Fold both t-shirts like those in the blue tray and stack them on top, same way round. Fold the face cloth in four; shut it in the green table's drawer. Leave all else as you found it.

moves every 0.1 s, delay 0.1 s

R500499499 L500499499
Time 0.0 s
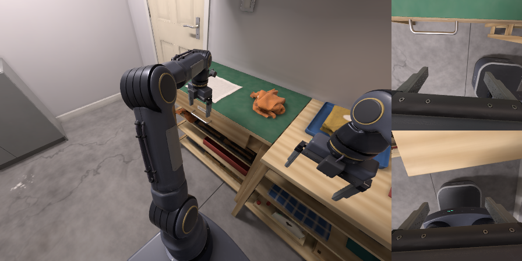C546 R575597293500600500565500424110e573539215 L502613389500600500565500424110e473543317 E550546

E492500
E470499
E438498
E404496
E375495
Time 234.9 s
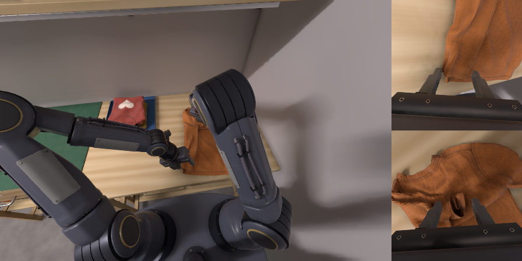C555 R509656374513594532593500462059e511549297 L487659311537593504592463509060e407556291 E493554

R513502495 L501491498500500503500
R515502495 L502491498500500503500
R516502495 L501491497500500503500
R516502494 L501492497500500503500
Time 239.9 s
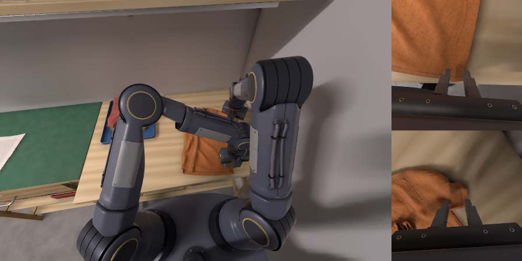C555 R545656371506599511587500451031e536546305 L535659310500600497599500510026e465565310 E493554

R500507500 L499505498e500506504
R501508500 L499507498
R501509499 L499506498
R501509500 L499506498
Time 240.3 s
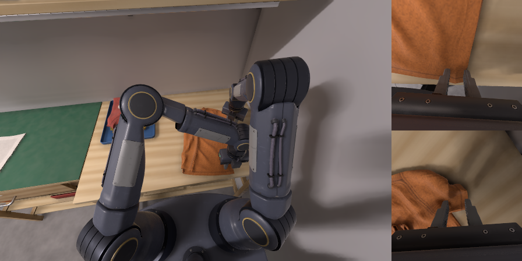C555 R546659371506599511587500451031e536548307 L535661310500600497599500510026e465567311 E493554

R500509500 L499507497
R501508500 L499507497500500500503
R501507499 L499505498
R500505500500500500497 L499504499
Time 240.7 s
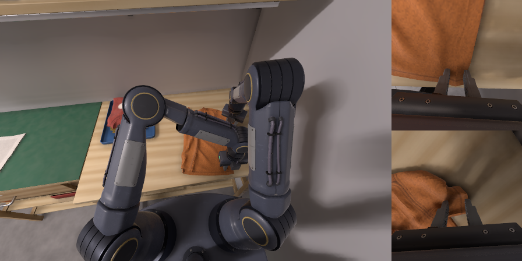C555 R546663371506599511587500451031e536549309 L535664309500600497599500510026e466567311 E493554

R500503500500500500509
hold
hold
hold
hold
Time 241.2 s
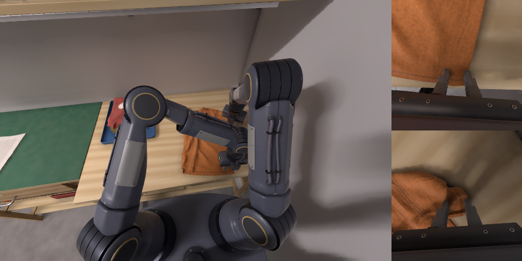C555 R546664372506599511587500451030e536550311 L535664309500600497600500510028e466568312 E493554

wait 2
R500502499500500500495 L499502499500500500495
R499502500 L498502499
R498502500500500500490 L497503499500500500490
L496502499499500500490
R498502500500500499495 L495502498499500500490
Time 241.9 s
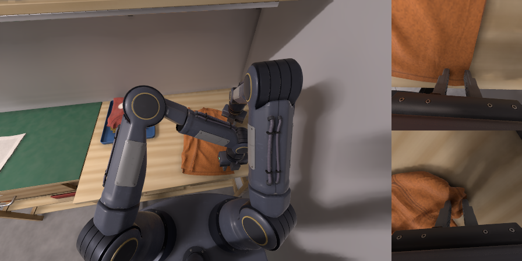C555 R546664372505599511587501451020e536550311 L534664309500600497600500510024e466567312 E493554

R498502500 L497503498500500500497
R497502500500500500496 L496503498500500500494
L496502499
R497502500500500500494 L496502499500500500494
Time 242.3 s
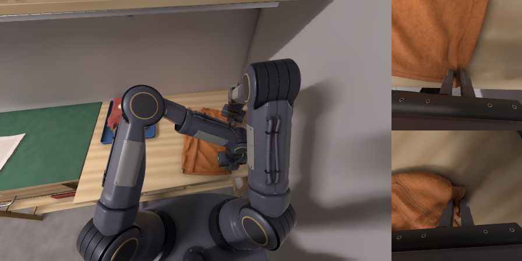C555 R545664373506599511587500451012e535551311 L533664309500600497600500510012e465567312 E493554

R496502500500500500494 L495503499500500500494
R497502500 L495503498
R497502500
hold
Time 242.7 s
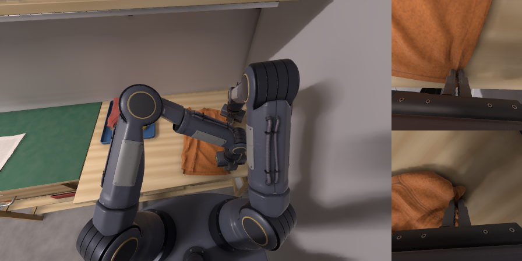C555 R545664373506599511587500451005e535551311 L532664309501600497600499510004e464567312 E493554

hold
hold
R496499499500499499500 L497501499
R494495499500497499500 L497500499500500499500
R492491499500495499500 L497498499500500498500
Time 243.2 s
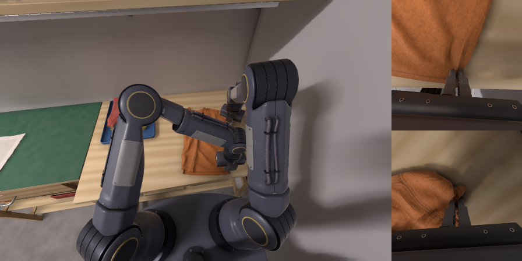C555 R544663373506599511588500452005e534551311 L532664309501600497600499510004e464566311 E493554

R491486499500494498500 L498495498500500497500
R489483499500493497500 L498493499500500496500
R487481499500491497500 L498492499500500496500
R486482499500490497500 L497492499501500495500
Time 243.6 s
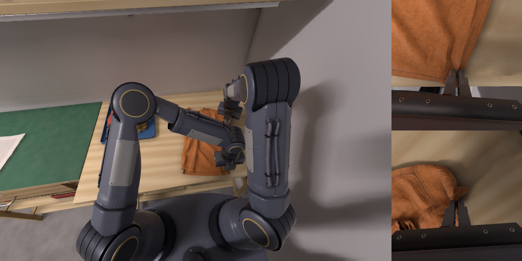C555 R540658373508599511592497460005e533549308 L531662309506600497599495510004e461565311 E493554

R485483498500488497500 L497493499501499494500
R484483498500488497500 L497494499501499494500
R485484498500488497500 L497495498500500494500
R485485498500488497500 L496496499500500494500
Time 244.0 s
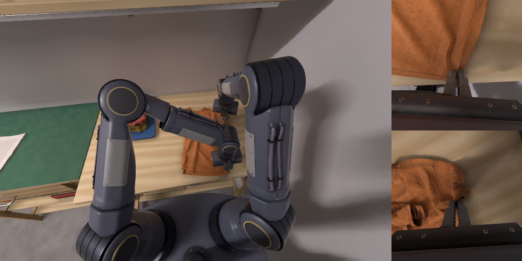C555 R534651373510599512597493476005e531546303 L531659309513599498599487511004e455562310 E493554

R485486498499487497500 L495497499501500494500
R485487498499487498500 L496497499501500494500
R485489498500487498500 L496497498501500494500
R486493498500488498500 L496498499500500494500e485500502
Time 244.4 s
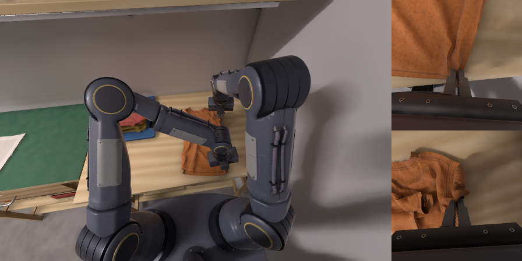C555 R528646372511598514599489494005e531544300 L529658308522598499597478510004e450561309 E493554

R485495498500488497500 L496498499500500494500e485501501
R484498498500487496500 L495499499500500494500e486501500
R485500497501488496500 L496499498501500494500e488499499
R485502497501488496500 L496499498501499494500e488499499
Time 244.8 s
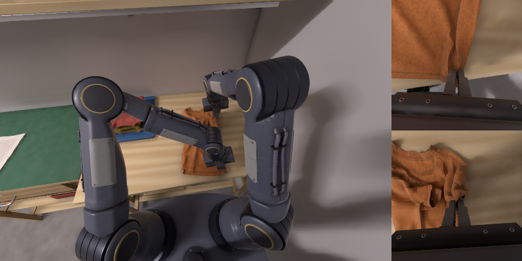C555 R522644372513598516598485512005e529543298 L527658308530595499595470510004e444560309 E493554

R486503497501489496500 L497500499501499495500
R491502498501493498500 L498500499500500497500
R496500499
L500500499
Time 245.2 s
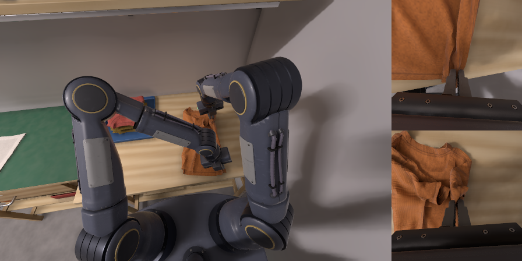C555 R518645371515597519595481523005e526544298 L526658308536593500593465511004e440560309 E493554

R500499499500500500500
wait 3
L499500500
hold
hold
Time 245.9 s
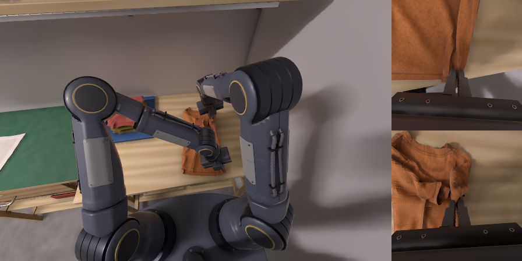C555 R518645371515597519595481523005e526543298 L526658308535593500593465511004e440560309 E493554

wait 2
R499500499500499499500 L500498498501500498500
R497501499500498499500 L499496498501500497500
R495501499501496498500 L498494498501500495500
R494502498501495498500 L498494498501500494500
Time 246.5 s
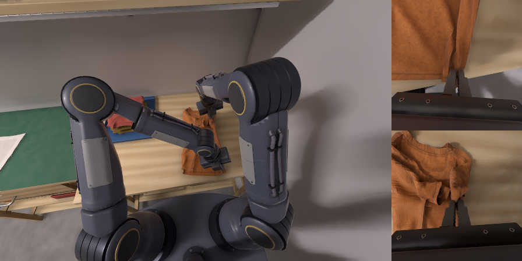C555 R517646371516597519595480525005e525544298 L526657308537593501592463510004e439560308 E493554

R494502498501494498500 L497494498501500493500
R494502498501494498500 L496495499500500493500
R494502498501494498500 L495496499500499493500
R493502498500495498500 L495498499501499493500
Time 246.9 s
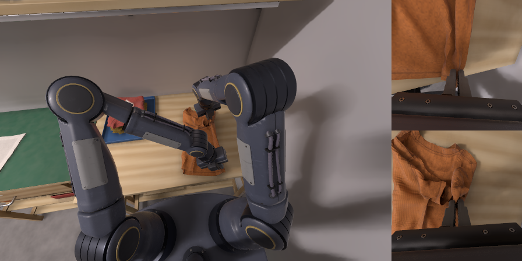C555 R515647371517596522592477532005e524544297 L525655308546589501588454510004e433559307 E493554

R494502498500495498500 L493499499501500493500
R494502498501495498500 L492501499501500493500
R495502498501495498500 L493502498500500494500
R496501499501496499500 L495503498500500496500
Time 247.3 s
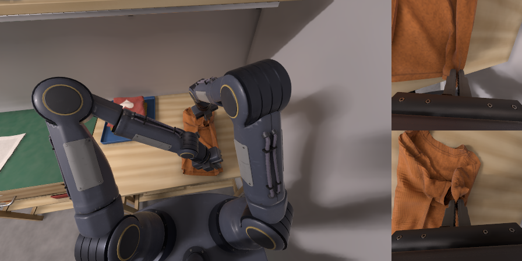C555 R512648370518595524589474538005e522544297 L522655308554584503583446510004e428558305 E493554

L497502499
L499501499
R500499499
hold
hold
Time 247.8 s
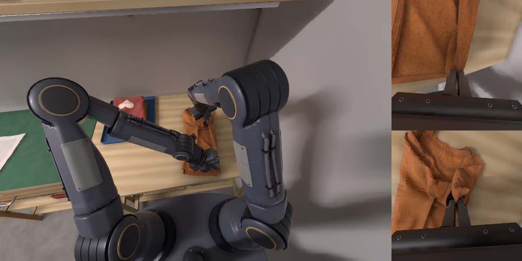C555 R511648370518595525587473541005e521544297 L521656307557582502581443510004e427558304 E493554

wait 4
R499500499500499499500 L499499498
R497500498501498498500 L497500498
R495501497502496497500 L495501498
R493503497502495497500 L494502499
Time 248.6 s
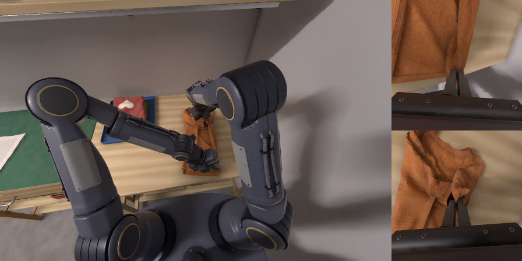C555 R510648370519595526586471543005e520545296 L520656307557582502581443510004e426558304 E493554

R493504497502495496500 L493503499
R492505497502494496500 L493504499
R492505497503494496500 L494504498
R492506497503495496500 L495504498
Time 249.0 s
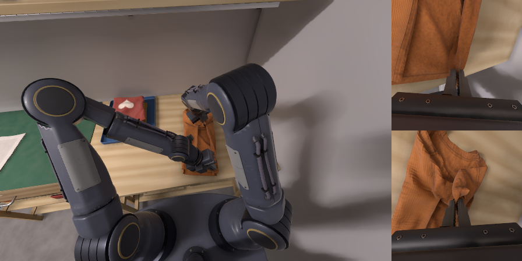C555 R507650369522593530580465548005e516545295 L517657307557582502581443510004e425558304 E493554

R492507497503495496500 L495505498
R493508497503495496500 L495505498
R495508497503496497500 L496505498
R496505498502498498500 L498504499
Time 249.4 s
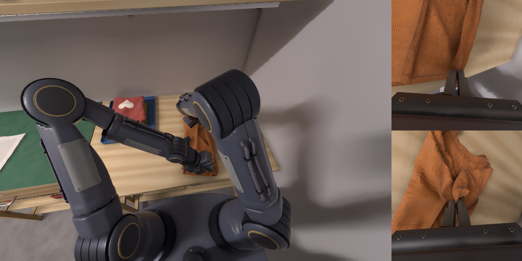C555 R504654368525590536575459552005e510547293 L515659307557582502581443510004e425558303 E493554

R498502499
hold
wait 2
R499499499499499501503 L500499499500500502504
R499499498498499503512 L499499499500500504510e498503502
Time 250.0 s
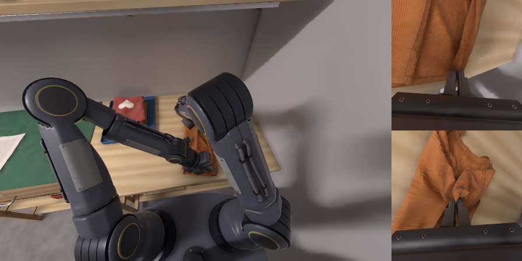C555 R503655368525589537574457552005e508548293 L515660307557582502581443510004e425557303 E493554

R498499498497499504500 L499498500500500506500e499503503
R498499497495499506523 L499498499500500508517
R497498496495499506500 L500498499499500509500
R498497496495499507512 L500498499499501509508
